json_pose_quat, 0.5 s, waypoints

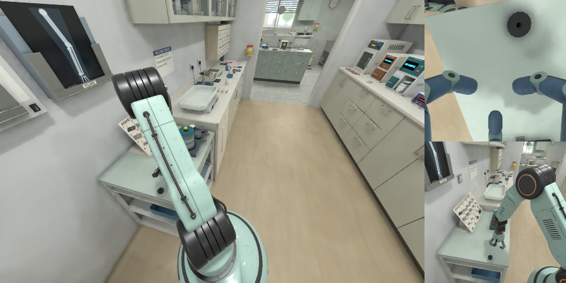R 216 -361 87, -1 1 -100, 58 -81 -1, 46, tips 0 -31 133, 26 15 133, -27 15 133. Base. Head -89 41. Camera -30 126 774, 1 -75 -66, -100 -2 0
{"arm": {"position": [0.216, -0.361, 0.087], "rotation": [0.004, -0.952, -0.305, 0.002], "gripper": 0.046, "thumb": [0.000, -0.031, 0.133], "index": [0.026, 0.015, 0.133], "middle": [-0.027, 0.015, 0.133]}, "base": [0.000, 0.000, 0.000], "head": [-1.555, 0.716]}

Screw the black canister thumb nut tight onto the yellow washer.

{"arm": {"position": [0.279, -0.308, 0.048], "rotation": [0.003, -0.941, -0.339, 0.001], "middle": [-0.026, 0.015, 0.133]}, "head": [-1.553, 0.716]}
